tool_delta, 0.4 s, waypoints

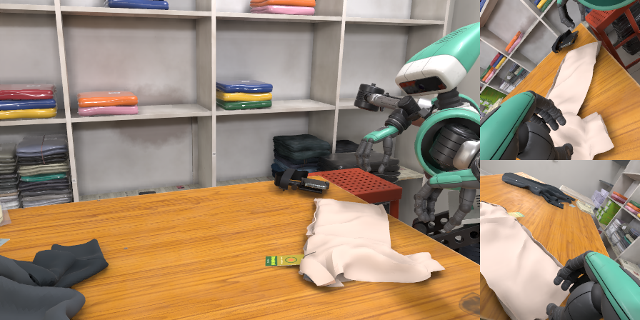R 405 359 1211, -11 96 -26, -97 -16 -18, 28, tips 15 25 124, 21 69 125, 4 68 125, -12 69 122, -28 71 109. L 422 356 820, -19 98 4, 51 13 -85, 28, tips 14 -25 124, 21 -68 125, 4 -69 125, -13 -69 122, -27 -71 109. Camera 484, 0 27 96, 100 -1 0

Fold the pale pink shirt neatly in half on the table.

R500500499500500500500t500500500i500501500m500500500r500501500 L470481514495500471547t501526500i500475500m500475500r500475500l500478498
